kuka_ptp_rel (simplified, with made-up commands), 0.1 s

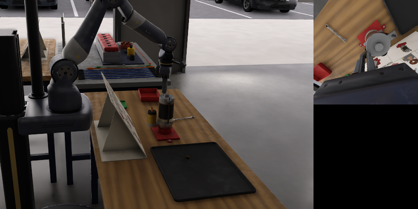R joints -5 38 85 0 57 -152, 526 45 213, 0 0 -100, -38 -92 0, 9. Torso joints 587. Base. Camera 40 -1538 783, 26 90 -36, 97 -26 4

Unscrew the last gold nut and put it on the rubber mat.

PTP_REL {A1 0.06, A2 -0.04, A3 0.07, A4 0.14, A5 -0.09, A6 -2.32}
GRIP(0.3)
